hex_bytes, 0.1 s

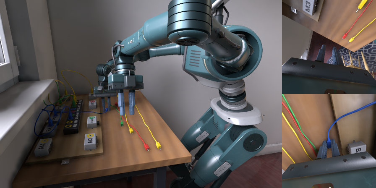R -183 381 936, 2 100 0, -98 2 -17, 15. L -46 246 579, 5 92 -38, 89 13 44, 23. Base. Camera 1155, 0 30 95, 100 0 0

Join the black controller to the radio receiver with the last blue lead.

80E80580180472B7EDDD8800800800800800800CAE800800800
